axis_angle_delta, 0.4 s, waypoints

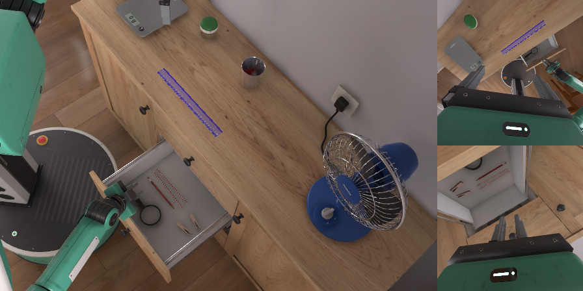R 423 -104 315, 31 66 -69, -63 68 37, 21. L 506 231 838, 0 0 -100, 0 -100 0, 110. Camera 654 -589 1714, 2 44 -90, 99 9 6

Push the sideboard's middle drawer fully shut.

right position: -6.8 -10.4 -7.3; rotation: 0.91 0.39 0.15 5.6; gripper: 2.0
left position: 0.0 0.0 0.0; rotation: 0.38 -0.92 -0.06 0.1
